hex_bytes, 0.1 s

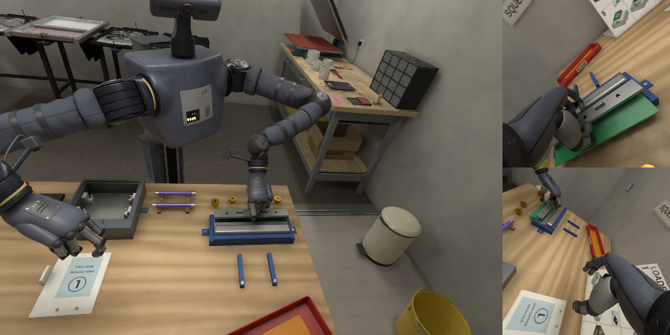R -281 470 295, 0 100 0, 100 0 -8, 62, tips 15 8 125, 24 86 125, 6 86 125, -10 40 66, -22 39 60. L 82 617 542, 2 99 -15, -12 15 98, 13, tips 17 -27 107, 17 -66 108, 7 -45 63, -10 -43 56, -22 -42 51. Base. Camera 670, 8 61 78, 99 -13 0

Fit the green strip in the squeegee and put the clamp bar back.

800800800800800800588800800800800800800800800800800800800800800800804805811800800800FFF800800800800800800800800800800800800800800800800800800
